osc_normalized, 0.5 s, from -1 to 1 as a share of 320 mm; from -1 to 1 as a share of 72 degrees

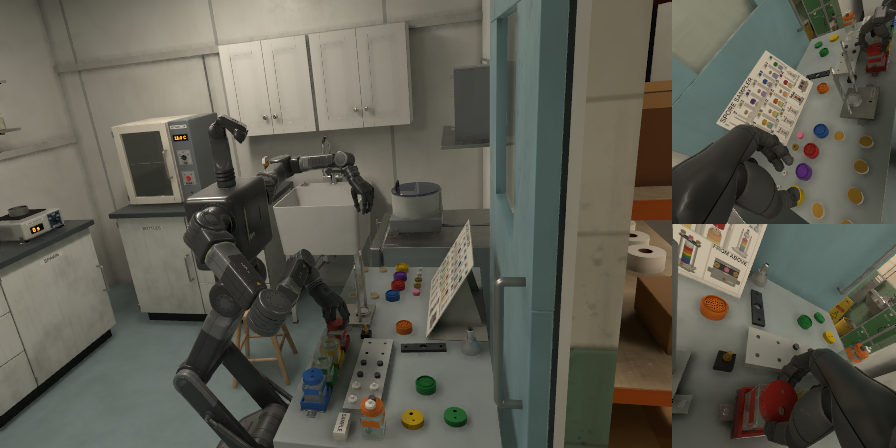R 340 -106 92, 0 1 -100, 90 -45 0, 47, tips 15 15 125, 24 77 125, 6 77 125, -10 43 56, -22 42 51. L 350 417 302, 0 0 -100, -77 64 0, 27, tips 15 -26 125, 24 -67 125, 6 -68 125, -10 -40 66, -21 -39 60. Base. Camera 720 -1376 867, -25 92 -32, 97 23 -10

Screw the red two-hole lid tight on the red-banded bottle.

[0.001, -0.001, 0.000, 0.000, -0.004, -0.134, 0.34, 0.000, 0.000, 0.000, 0.000, 0.000, 0.000, 0.000, 0.000, 0.000, 0.000, 0.000, 0.000, 0.000, 0.000, 0.000, 0.001, 0.000, 0.000, 0.000, 0.000, 0.000, 0.44, 0.000, 0.000, 0.000, 0.000, 0.000, 0.000, 0.000, 0.000, 0.000, 0.000, 0.000, 0.000, 0.000, 0.000, 0.000, 0.000, 0.000, 0.000]
